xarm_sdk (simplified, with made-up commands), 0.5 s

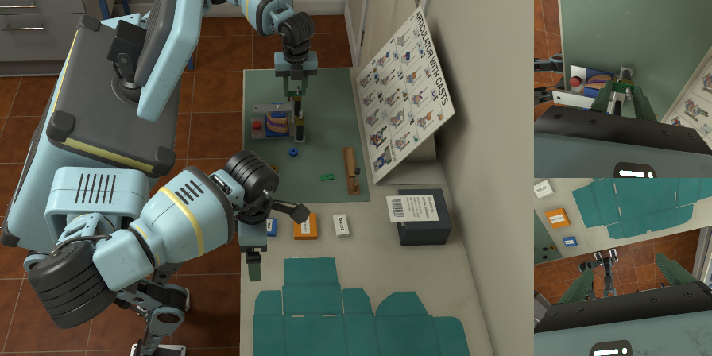R 375 -328 277, 0 0 -100, 0 -100 0, 110. L 489 290 104, 1 0 -100, 100 2 1, 37. Base. Camera 397 -911 1206, 0 63 -78, 100 -2 -1
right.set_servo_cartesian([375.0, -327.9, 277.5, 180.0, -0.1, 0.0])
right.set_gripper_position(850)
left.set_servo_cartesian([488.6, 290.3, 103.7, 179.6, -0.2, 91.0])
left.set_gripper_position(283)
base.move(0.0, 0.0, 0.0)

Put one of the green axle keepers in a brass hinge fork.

right.set_servo_cartesian([375.2, -327.8, 277.6, 180.0, -0.1, 0.1])
left.set_servo_cartesian([488.7, 290.2, 103.6, 179.6, -0.2, 91.0])
left.set_gripper_position(399)
base.move(0.0, 0.1, 0.0)
